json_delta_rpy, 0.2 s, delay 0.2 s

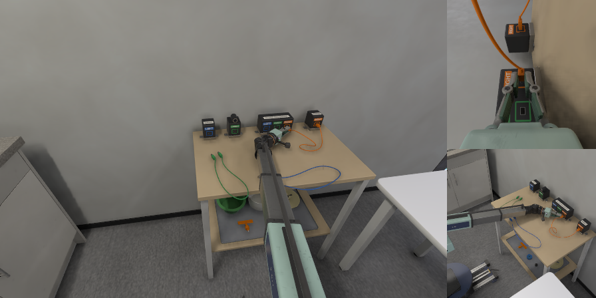R 1018 -377 46, 53 -85 0, 0 0 -100, 11. Base. Camera 41 156 709, 78 -13 -61, -16 -99 0

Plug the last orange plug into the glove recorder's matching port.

{"arm": {"position": {"x": 7.4, "y": -0.2, "z": 0.4}, "rotation": {"roll": 0.0, "pitch": 0.0, "yaw": 0.4}, "grip": 0.00}}
